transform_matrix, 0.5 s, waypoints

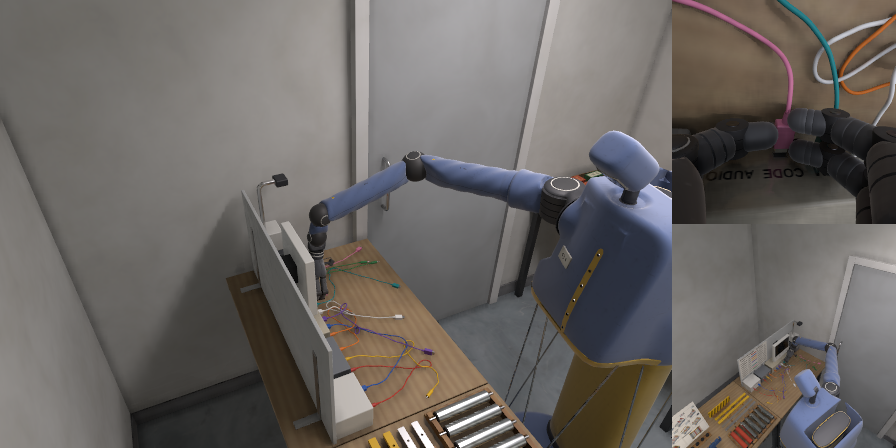R 885 -500 38, 13 25 -96, -34 92 19, 8, tips 0 -17 160, 15 12 160, -15 15 162. Base. Camera 1003 972 1389, -12 -82 -56, -99 17 -3
matrix: -0.930 -0.341 0.134 0.885 -0.302 0.920 0.248 -0.500 -0.208 0.191 -0.959 0.038; gripper: 0.008; thumb: 0.000 -0.017 0.160; index: 0.015 0.012 0.160; middle: -0.015 0.015 0.162
base: 0.000 0.000 0.000

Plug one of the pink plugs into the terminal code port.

matrix: -0.929 -0.342 0.140 0.886 -0.301 0.920 0.249 -0.500 -0.214 0.190 -0.958 0.037; gripper: 0.000; thumb: 0.000 0.001 0.147; index: 0.015 -0.003 0.152; middle: -0.015 -0.003 0.151
base: 0.000 0.000 0.001
